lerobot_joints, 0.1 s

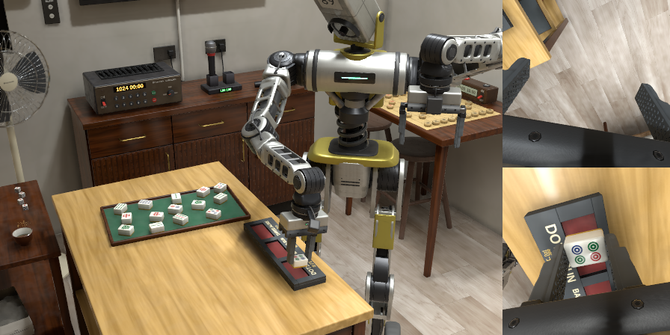R joints 66 6 -66 50 -127 90 4, 572 -87 69, 6 -9 -99, 57 -82 11, 38. L joints 122 32 -107 74 -65 99 -140, 506 198 377, 0 0 -100, 0 100 0, 110. Torso joints 447. Base. Camera 1840 98 903, -88 -21 -42, -22 97 -2
{"right_j1.pos": 66.3, "right_j2.pos": 6.3, "right_j3.pos": -66.4, "right_j4.pos": 50.3, "right_j5.pos": -127.2, "right_j6.pos": 90.4, "right_j7.pos": 4.3, "right_grip.pos": 35, "left_j1.pos": 121.8, "left_j2.pos": 32.1, "left_j3.pos": -106.7, "left_j4.pos": 73.7, "left_j5.pos": -64.8, "left_j6.pos": 98.5, "left_j7.pos": -140.4, "left_grip.pos": 100, "t1.pos": 447.2, "forward.pos": 0.0, "left.pos": 0.0, "turn_left.pos": 0.0}

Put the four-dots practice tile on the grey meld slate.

{"right_j1.pos": 66.4, "right_j2.pos": 5.8, "right_j3.pos": -66.6, "right_j4.pos": 49.2, "right_j5.pos": -127.2, "right_j6.pos": 89.5, "right_j7.pos": 2.9, "right_grip.pos": 27, "left_j1.pos": 121.8, "left_j2.pos": 32.1, "left_j3.pos": -106.7, "left_j4.pos": 73.7, "left_j5.pos": -64.8, "left_j6.pos": 98.5, "left_j7.pos": -140.4, "left_grip.pos": 100, "t1.pos": 447.2, "forward.pos": -0.4, "left.pos": 0.0, "turn_left.pos": 0.0}
